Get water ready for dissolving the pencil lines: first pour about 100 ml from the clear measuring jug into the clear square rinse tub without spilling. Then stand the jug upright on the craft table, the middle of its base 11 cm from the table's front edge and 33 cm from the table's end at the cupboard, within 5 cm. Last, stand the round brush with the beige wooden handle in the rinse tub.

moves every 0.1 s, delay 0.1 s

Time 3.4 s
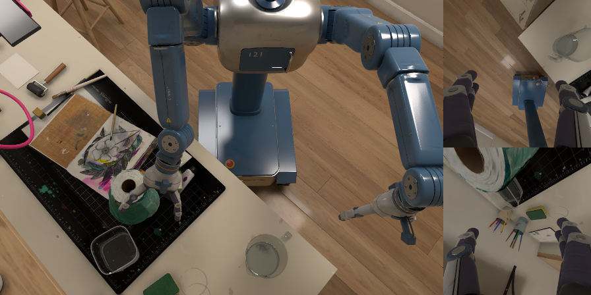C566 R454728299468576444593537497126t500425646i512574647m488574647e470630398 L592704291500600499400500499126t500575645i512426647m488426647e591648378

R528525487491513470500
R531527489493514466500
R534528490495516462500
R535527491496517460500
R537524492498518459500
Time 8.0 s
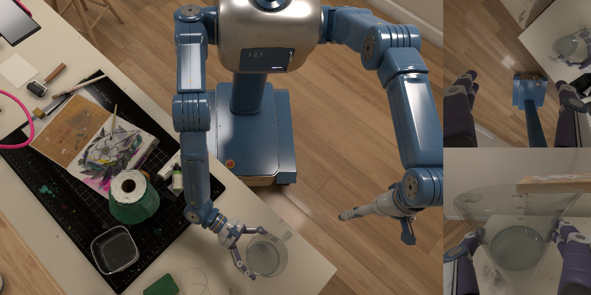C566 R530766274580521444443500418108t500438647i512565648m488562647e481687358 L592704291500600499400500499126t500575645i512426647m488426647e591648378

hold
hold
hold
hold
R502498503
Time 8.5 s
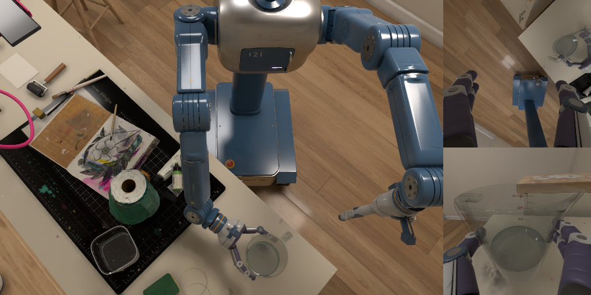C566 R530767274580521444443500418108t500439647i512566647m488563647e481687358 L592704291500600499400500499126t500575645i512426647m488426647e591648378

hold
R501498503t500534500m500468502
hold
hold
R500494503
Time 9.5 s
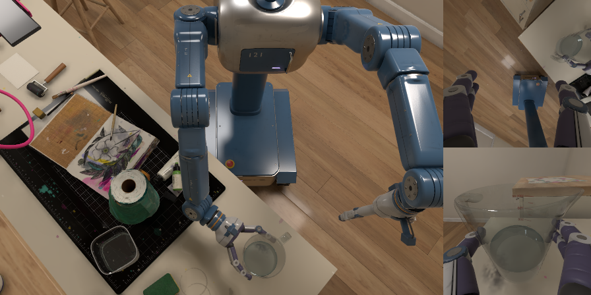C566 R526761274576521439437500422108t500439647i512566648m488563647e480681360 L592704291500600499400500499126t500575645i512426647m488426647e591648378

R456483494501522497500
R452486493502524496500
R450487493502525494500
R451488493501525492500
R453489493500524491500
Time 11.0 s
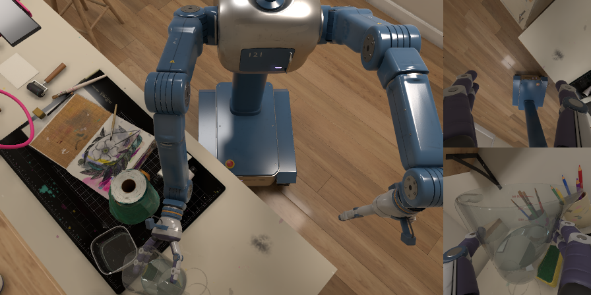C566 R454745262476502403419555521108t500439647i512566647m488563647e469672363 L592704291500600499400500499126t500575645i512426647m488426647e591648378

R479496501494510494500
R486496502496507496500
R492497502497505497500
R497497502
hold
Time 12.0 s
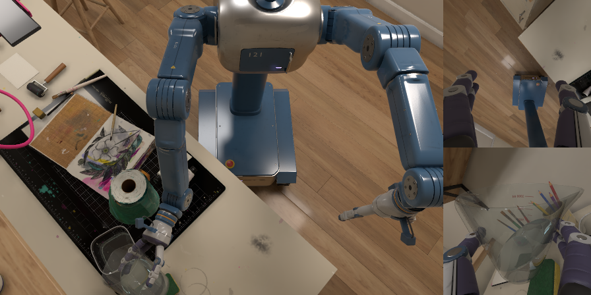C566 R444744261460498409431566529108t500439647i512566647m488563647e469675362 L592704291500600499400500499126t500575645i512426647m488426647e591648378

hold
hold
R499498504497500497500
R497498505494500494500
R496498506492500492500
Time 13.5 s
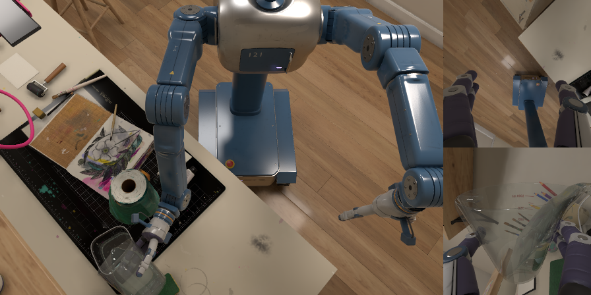C566 R441744264457486411451587509108t500439647i512566647m488563647e467680360 L592704291500600499400500499126t500575645i512426647m488426647e591648378

R499497503
hold
hold
hold
hold
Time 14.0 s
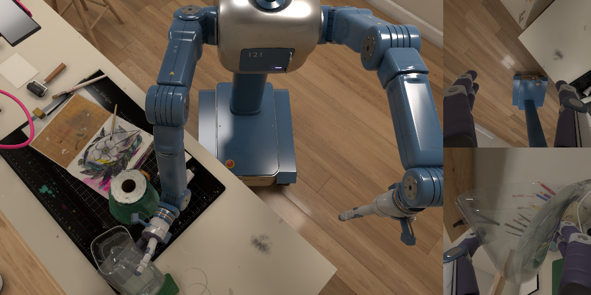C566 R441744264457485411453588508108t500439647i512566647m488563647e467681360 L592704291500600499400500499126t500575645i512426647m488426647e591648378

hold
hold
hold
hold
hold
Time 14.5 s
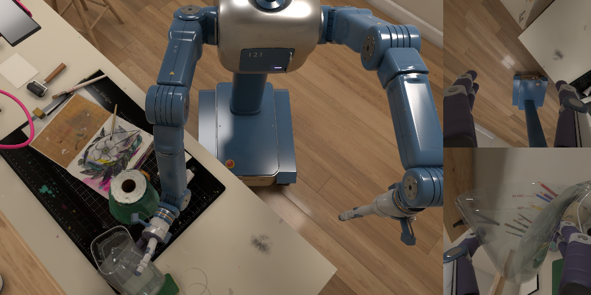C566 R441744264457485411453588508108t500439647i512566647m488563647e467681360 L592704291500600499400500499126t500575645i512426647m488426647e591648378

hold
R501497502502500502500
R501497501504500505500
R501497501506500507500
R502498501507500508500
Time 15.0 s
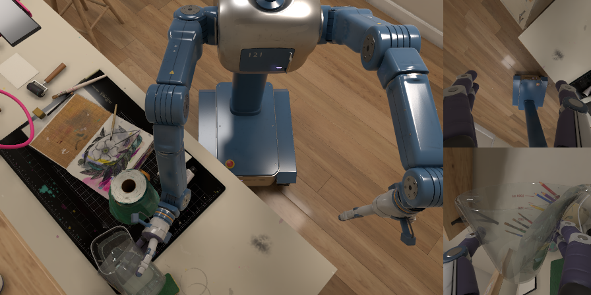C566 R441744264458487410450586511108t500439647i512566647m488563647e467680361 L592704291500600499400500499126t500575645i512426647m488426647e591648378

R503497500508500509500
R504497498508500509500i500479504m500466502
R504497498508500509500
R504497499507500508500
R503497499506500507500
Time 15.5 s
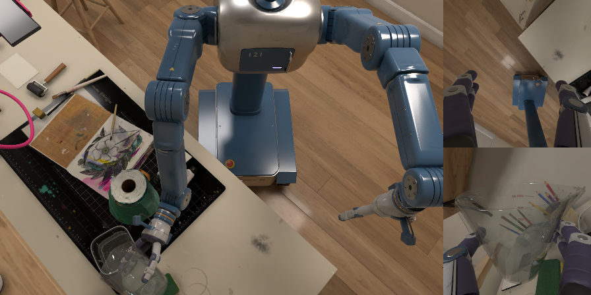C566 R443744262459494409437574523108t500439647i512566647m488563647e468677361 L592704291500600499400500499126t500575645i512426647m488426647e591648378

R503496500505500506500
hold
hold
hold
hold
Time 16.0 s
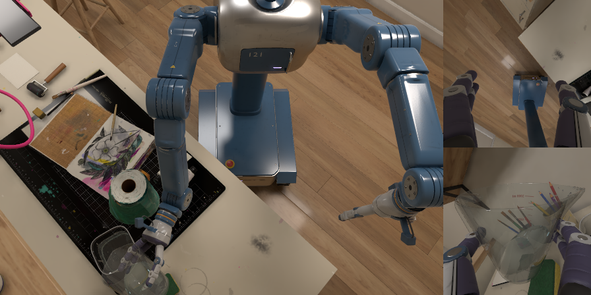C566 R444744261460497408431566528108t500439647i512566647m488563647e469675362 L592704291500600499400500499126t500575645i512426647m488426647e591648378

hold
R499498502
R499498502500501500500
hold
hold
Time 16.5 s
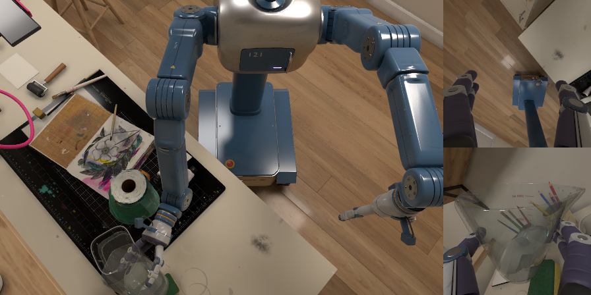C566 R444744261459498409431566529108t500439647i512566647m488563647e469675362 L592704291500600499400500499126t500575645i512426647m488426647e591648378

hold
R503496504500498501500
R507496506501497502500
R512495509503495504500
R517495512505493506500
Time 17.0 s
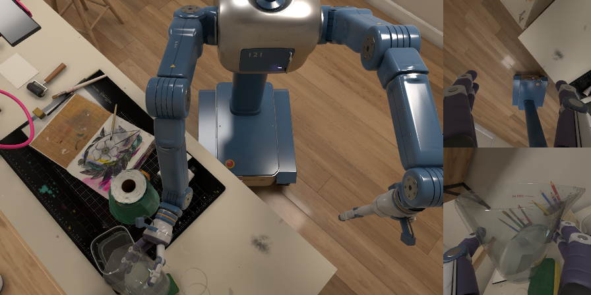C566 R445743261462498408429565528108t500439647i512566647m488563647e469674362 L592704291500600499400500499126t500575645i512426647m488426647e591648378

R522495515506490509500
R527497518508487511500
R531501520509485514500
R533504522509484517500
R535508524508483518500
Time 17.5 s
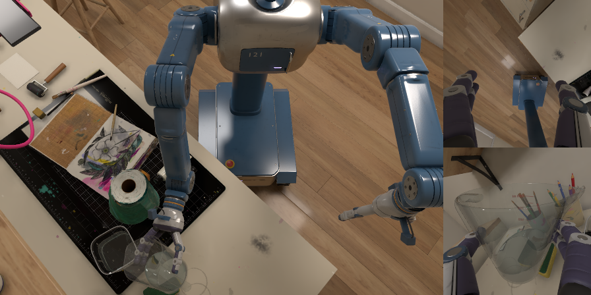C566 R459743269481506402414547520108t500439647i512566647m488563647e469666365 L592704291500600499400500499126t500575645i512426647m488426647e591648378

R536510526507482517500
R538512528505480516500
R540513530503479515500
R542512532502478513500
R544511533501476511500
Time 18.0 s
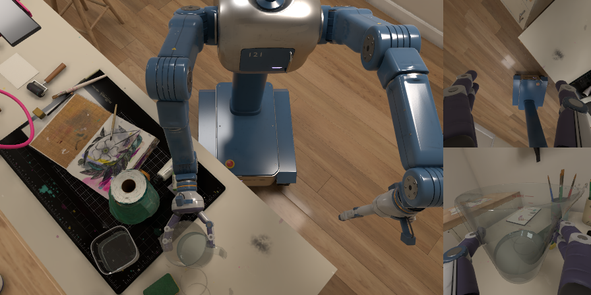C566 R480750283512516402402516491108t500439647i512566647m488563647e471662367 L592704291500600499400500499126t500575645i512426647m488426647e591648378

R547512535500475509500m500465501
R546513534499476506500
R541513530499478504500
R536516526499480503500
R527518519500485501500
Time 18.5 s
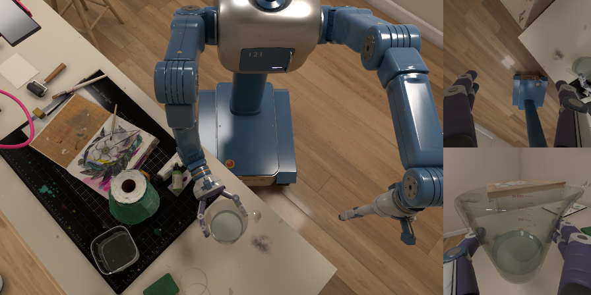C566 R505757299548520415413501451108t500439647i512566647m488563647e475664366 L592704291500600499400500499126t500575645i512426647m488426647e591648378

R518518513500490500500
R510515508
R503510505500498500500t500525501i500485503m500474502
R501504503t500508501i500495501m500491501
R500500502t500499500i500501500m500501500
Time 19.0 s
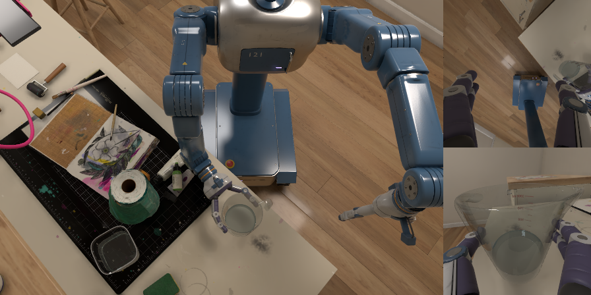C566 R514766305561521424422500438109t500438647i512566647m488563647e478672362 L592704291500600499400500499126t500575645i512426647m488426647e591648378

Rt500498500i500503500m500503500
Rt500496501i500505501m500505501
Rt500492500i500506500m500508500
Rt500492499i500504500m500506500
Rt500495499i500503500m500503500
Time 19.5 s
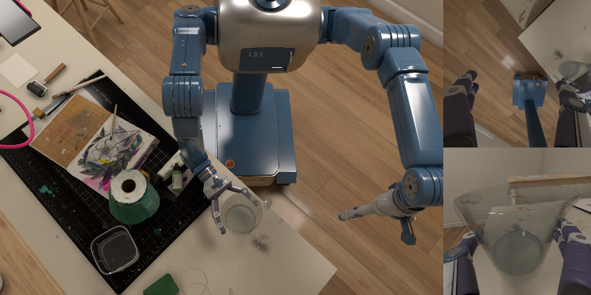C566 R514766305561521424422500437122t500432647i512573647m488569647e477673362 L592704291500600499400500499126t500575645i512426647m488426647e591648378

Ri500501500
Ri500499500
Ri500498500
Ri500498500
Ri500499500
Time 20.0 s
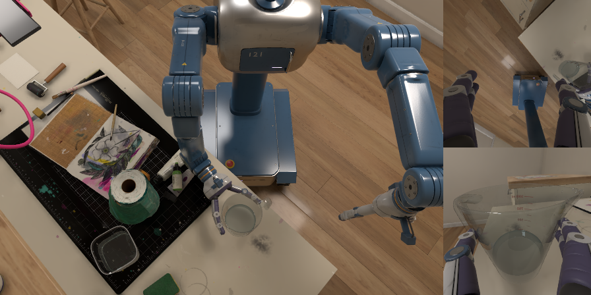C566 R514766305561521424422500437126t500427646i512575647m488573647e477673362 L592704291500600499400500499126t500575645i512426647m488426647e591648378

hold
hold
hold
R501500501
hold
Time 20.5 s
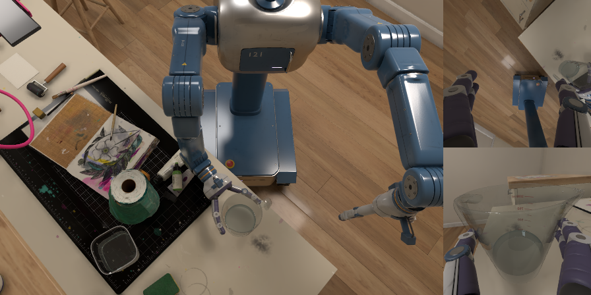C566 R514766305561521424422500437126t500426646i512574647m488573647e477673362 L592704291500600499400500499126t500575645i512426647m488426647e591648378

hold
hold
hold
R500499502
Rt500499500m500501500
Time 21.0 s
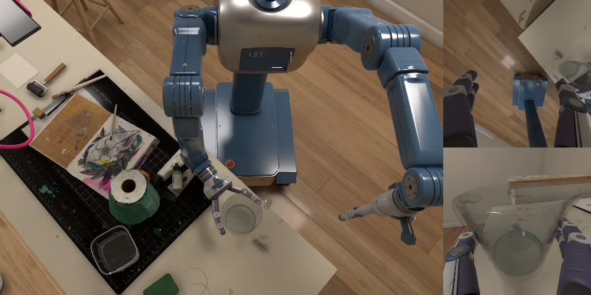C566 R514767305561521424422500437126t500426646i512574647m488573647e478673362 L592704291500600499400500499126t500575645i512426647m488426647e591648378

hold
Rt500499500m500501500
hold
hold
hold
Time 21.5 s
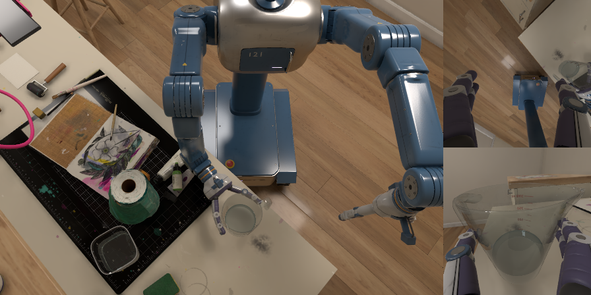C566 R514766305561521424422500437126t500425645i512574647m488574647e478673362 L592704291500600499400500499126t500575645i512426647m488426647e591648378

hold
R496497507
R492493513
R484486521
R478481528t500505500i500494500m500494500
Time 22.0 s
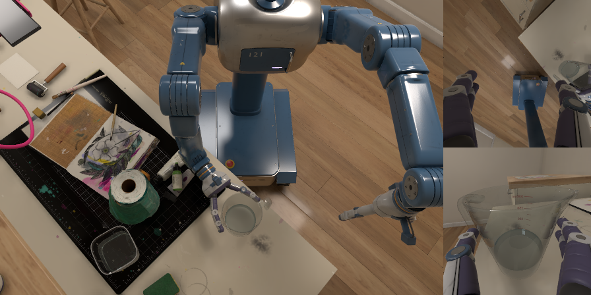C566 R512765307561521424422500437126t500425646i512574647m488574647e475671362 L592704291500600499400500499126t500575645i512426647m488426647e591648378

R475475531t500512500i500488500m500488500
R478473528t500512500i500489500m500489500
R484479521t500510499i500489499m500490499
R490486514t500507500i500489500m500489500
R495492507t500505500i500489500m500489500
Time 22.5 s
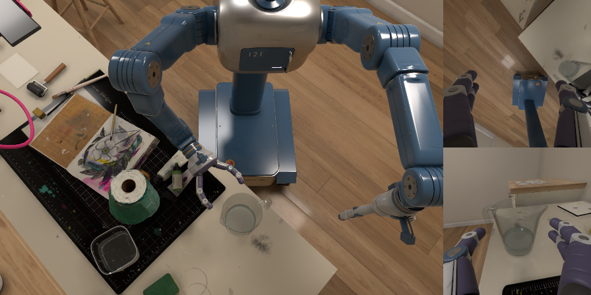C566 R501754321561521424422500438105t500439646i512560647m488560647e449662373 L592704292500600499400500499126t500575645i512426647m488426647e591648378

Rt500505500i500488500m500488500
Rt500506500i500489497m500489498
Rt500508500i500488492m500489493
Rt500509500i500487485m500488487
Rt500509497i500488487m500488486
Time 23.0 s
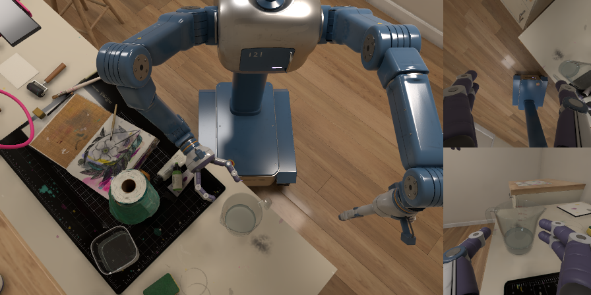C566 R500752322561521424422500437077t500448646i512541643m488542644e444661375 L592704291500600499400500499126t500575645i512426647m488426647e591648378

R498500502t500509494i500490492m500489491
R497500502t500509490i500490497m500490496
Rt500513486i500487499m500490499
Rt500511490i500488500m500488500
Rt500508494i500495500m500495500
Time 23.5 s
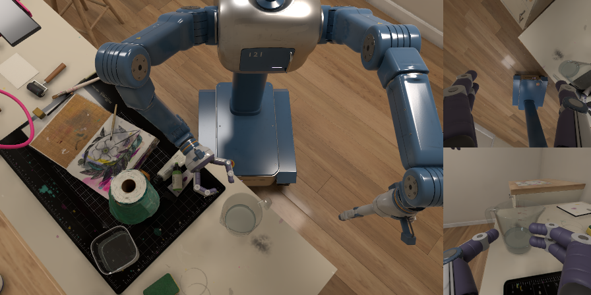C566 R500752322561521424422500437042t500465635i512523631m488524631e443661376 L592704291500600499400500499126t500575645i512426647m488426647e591648378

Rt500505499i500496500m500495500
Rt500505500m500496500
R498498501t500506500 L500500506
R498493502t500508500e512497492 L500495507e500521479
R498487502e513491491 L500490507e500514480
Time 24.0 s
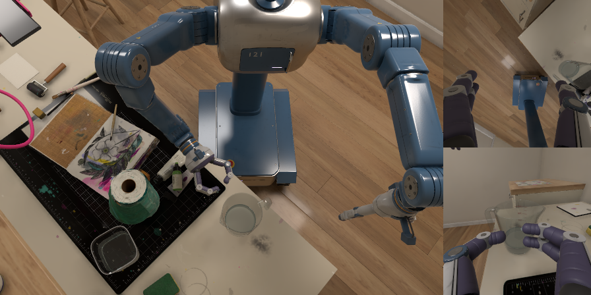C566 R500752322561521424422500437023t500475630i512515631m488516631e443661376 L592704291500600499400500499126t500575645i512426647m488426647e591648378

R498482502t500505500e513486490 L500484507e500509479
R499478502t500501499i500499500m500499499e512482492 L500481507e500509479
R499475502t500501500i500500501m500500499e511479495 L500478507501500500500e500510478
R498475502t500501499i500499499m500499499e511479494 L500479507e500510477
R498476502t500502500i500501500m500501500e512480493 L500481508e500508478
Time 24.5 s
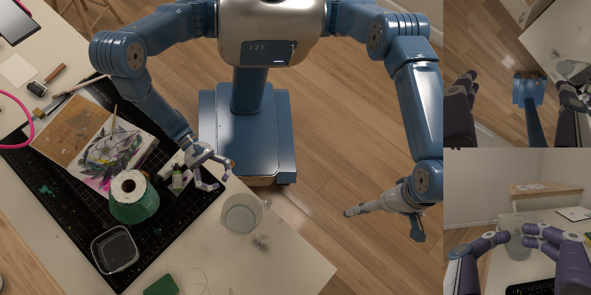C566 R500741322561521424422500437016t500482629i512515631m488514630e443651377 L592693291500600499400500499126t500575645i512426647m488426647e591639378

R498479502e513483491 L500484509e500508479
R498480502i500501500e513483491 L500485509e500509479
R498481503e514485490 L500488509e500510478
R499479502e514483490 L500487509502500500500e500509478
R499479502e515482490 L500485510e500509477
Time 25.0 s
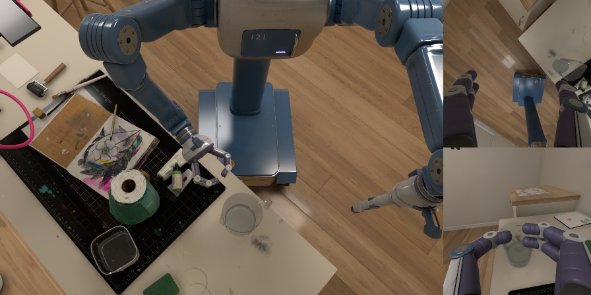C566 R500730322561521424422500437014t500484629i512515630m488515630e442639377 L592682291500600499400500499126t500575645i512426647m488426647e591627378

R498480502e514484490 L500487510e500510478
R498480503e514484490 L500488511e500510478
R498480503e514484490 L499488511e500511477
R498480502e514483490 L499488511503500500500e500511477
R498480502e515483490 L500488511e500511476
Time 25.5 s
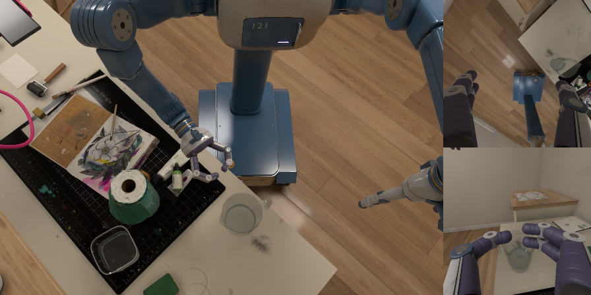C566 R500719322561521424422500437014t500484629i512515630m488515630e442628377 L592671291500600499400500499126t500575645i512426647m488426647e591616378

R498480502e515483490 L500489511e501510477
R498480502e515483490 L500490511e501510477
R498480503e515483489 L500490512e500510477
R498483503e517485488 L500492512e500510477
R498487502e518489486 L500497512e500512477
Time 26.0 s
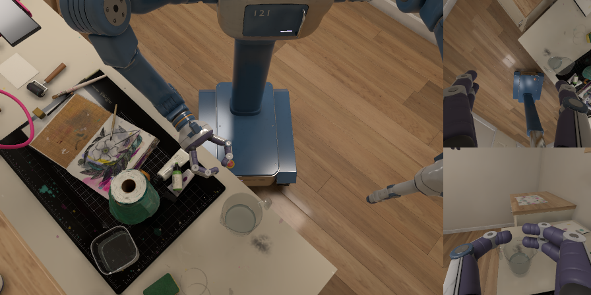C566 R500708322561521424422500437014t500484629i512515630m488515630e442618377 L592660291500600499400500499126t500575645i512426647m488426647e591604378

R498493502e517496487 L500504512e500521476
hold
hold
hold
hold
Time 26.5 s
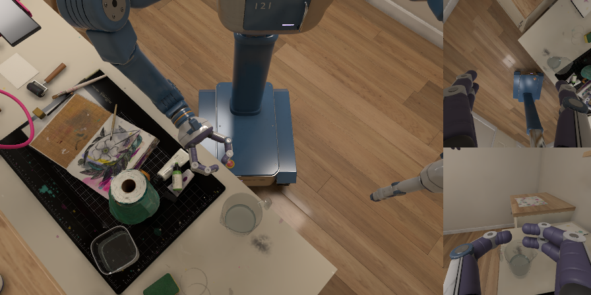C566 R500705322561521424422500437014t500484629i512515630m488515630e443614376 L592656291500600499400500499126t500575645i512426647m488426647e591599379

hold
R497503504500498504500
R496509506500496509500
R492518509500494516500
R487527512500492523500
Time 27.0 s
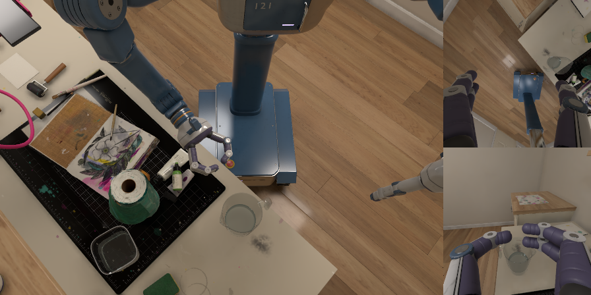C566 R500707323562525426424495435014t500484629i512515630m488515630e441614377 L592656291500600499400500499126t500575645i512426647m488426647e591599379

R482535514501490529500
R479538516502489532500
R477539518503488534500
R476538520504488533500
R474537524506488533500
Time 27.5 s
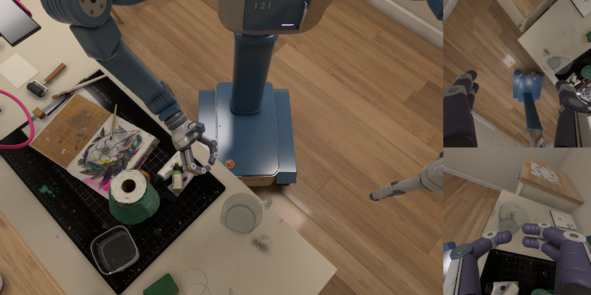C566 R491726330554557438450462422014t500484629i512515630m488515630e433616381 L592656291500600499400500499126t500575645i512426647m488426647e591599379

R474536528508487532500
R475533530509487530500
R475530532510486529500
R475527534511485527500
R475524534511485526500
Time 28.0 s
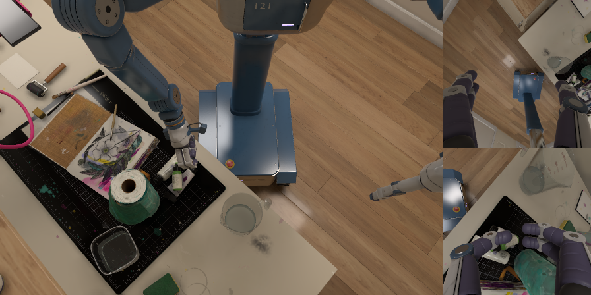C566 R477747344524588459496459409014t500484629i512515630m488515630e441617375 L592656291500600499400500499126t500575645i512426647m488426647e591599379

R473522536512485526500
R472519537513484525500
R470516538514483524500 L500509512
R467514542516481524500
R466510543518480524500
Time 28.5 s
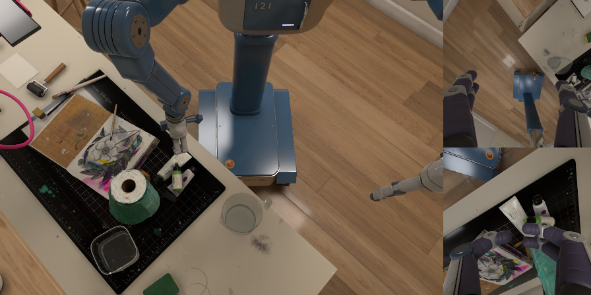C566 R462759363489598483537489408014t500484629i512515630m488515630e452623367 L592656291500600499400500499126t500575645i512426647m488426647e591599379

R465507544520480523500
R463505545522479521500
R463503543522478518500
R461503543523476515500
R460503541523475513500
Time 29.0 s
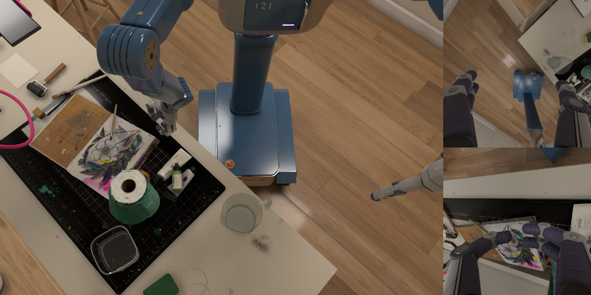C566 R443763386456589507565538434014t500484629i512515630m488515630e454634363 L592656291500600499400500499126t500575645i512426647m488426647e591599379

R456506538522473511500
R452509536520472509500
R451511530513474507500
R454511523506478505500
R466507516501485504500
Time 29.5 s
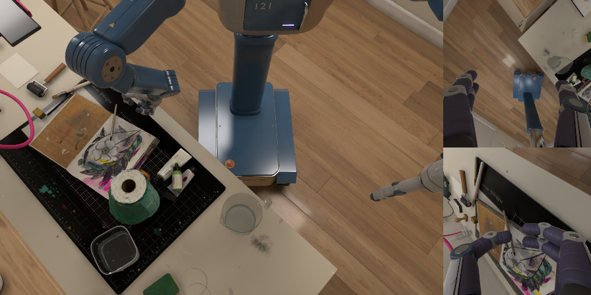C566 R420767404437577511576564488014t500484629i512515630m488515630e428652374 L592657291500600499400500499126t500575645i512426647m488426647e591599379

R480503509498491503500
R491500504
R497498501499498501500
hold
R498499502
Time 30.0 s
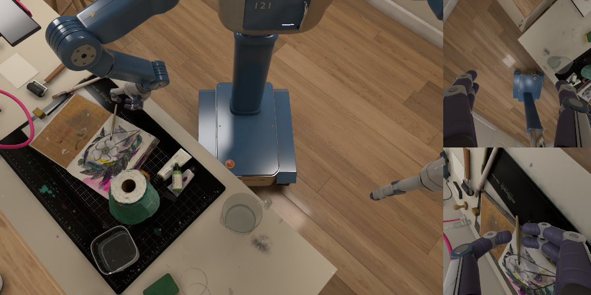C566 R410769408433574501574567499014t500484629i512515630m488515630e414657388 L592657291500600499400500499126t500575645i512426647m488426647e591599379

R498500503
R496502502
R493505501
R488511500
R484517500500501500500
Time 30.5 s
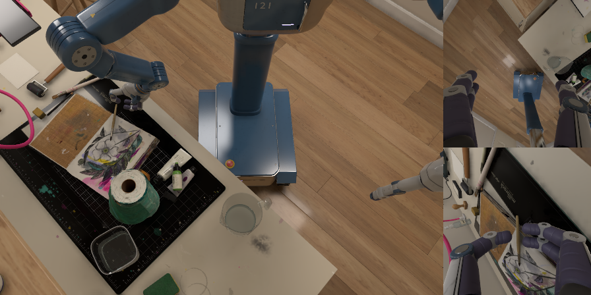C566 R408771408433574501574567499014t500484629i512515630m488515630e415658387 L592656292500600499400500499126t500575645i512426647m488426647e591599379

R483518500
R485515501
R489510502
R493506502
R496503502
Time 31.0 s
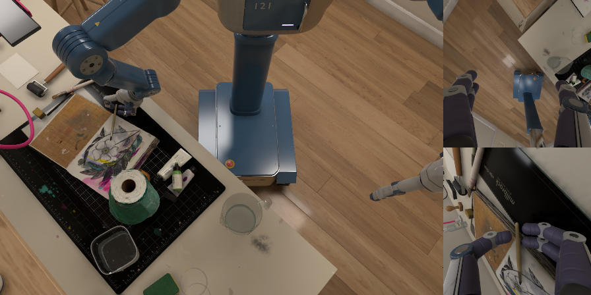C566 R401779407433574501574567498014t500484629i512515630m488515630e417663386 L592656291500600499400500499126t500575645i512426647m488426647e591599379

hold
hold
Rt500505500i500496501m500496501
hold
Ri500496500m500496500
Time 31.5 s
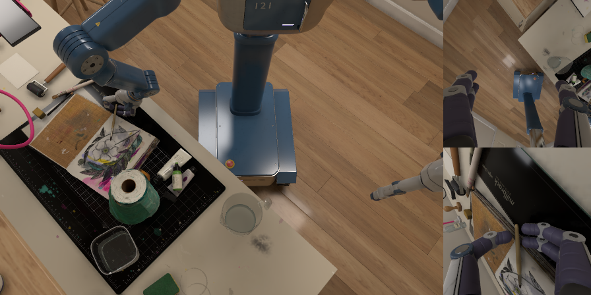C566 R400780407433575501575567499012t500485629i512514630m488514630e417663386 L592656291500600499400500499126t500575645i512426647m488426647e591599379

Rt500504500i500495500m500495500
Ri500495500m500495500
Rt500499500i500498500m500499500
Rt500501498i500499498m500499498
Rt500503498i500499498m500498498
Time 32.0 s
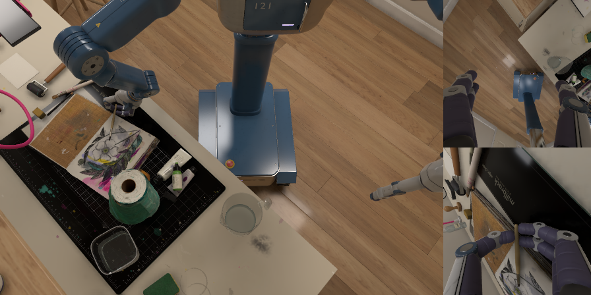C566 R400780407433574501574567498003t500489630i512509631m488509632e417663386 L592656291500600499400500499126t500575645i512426647m488426647e591599379

Rt500503498
Rt500503499i500498500m500497499
hold
Ri500498499
Ri500497499
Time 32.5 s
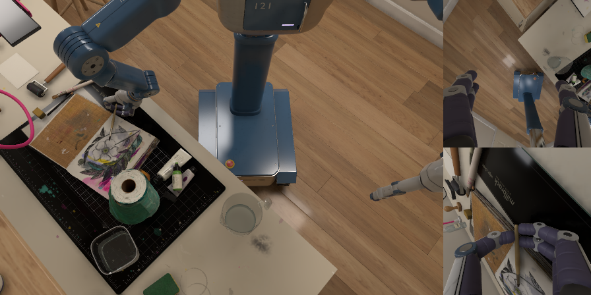C566 R400780407433574501574567498003t500489629i512509631m488509631e417663386 L592656291500600499400500499126t500575645i512426647m488426647e591599379

hold
hold
hold
R500499503
hold
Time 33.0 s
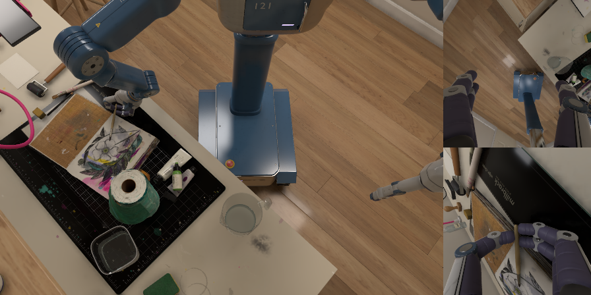C566 R400780407433574501574567498002t500489629i512508631m488509631e417663386 L592656291500600499400500499126t500575645i512426647m488426647e591599379

hold
hold
R500496502
R501492502
R502489502
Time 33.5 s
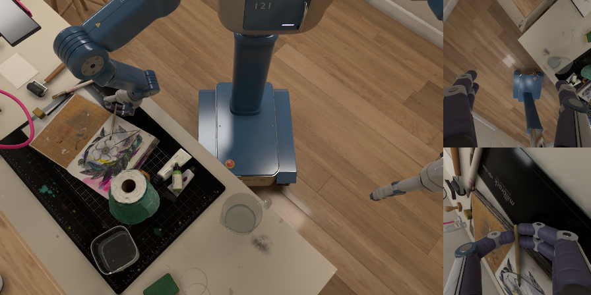C566 R400780407433574501574567499002t500489629i512508631m488509631e417663386 L592656291500600499400500499126t500575645i512426647m488426647e591599379

R504486502
R507485503
R509484503499500501500
R509480501493504504500
R510476498486507508500
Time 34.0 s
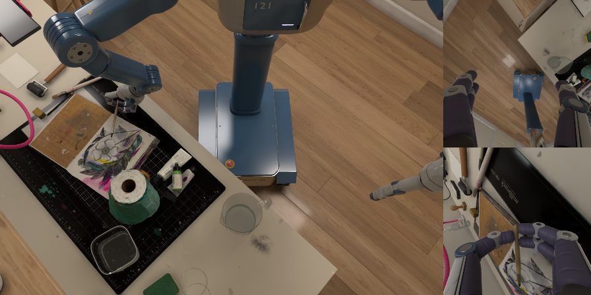C566 R404773407433574501574567498002t500489629i512508631m488509631e412658391 L592656292500600499400500499126t500575645i512426647m488426647e591599379

R508479494480509509500
R506484490476510507500
R506486485474510505500
R507486481474509503500
R508486478473509501500
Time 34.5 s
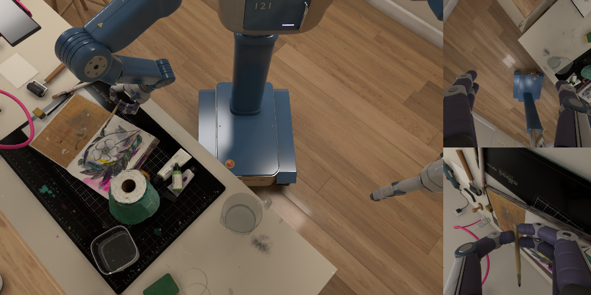C566 R409762401423563487562567459002t500489629i512508631m488509631e422660380 L592656291500600499400500499126t500575645i512426647m488426647e591599379

R510486475472509499500
R510485473473509497500
R509484471472509496500
R508483469472509496500
R508483469473509495500
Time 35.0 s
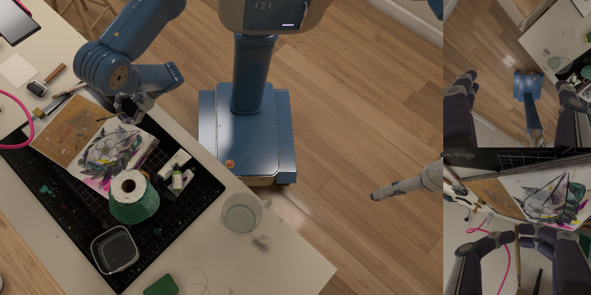C566 R414754386421554470553534422002t500489629i512508631m488509631e435657370 L592656291500600499400500499126t500575645i512426647m488426647e591599379

R507481468473509494500
R506479467473509493500
R504478466473509493500
R503478466473509493500
R502477466474510492500
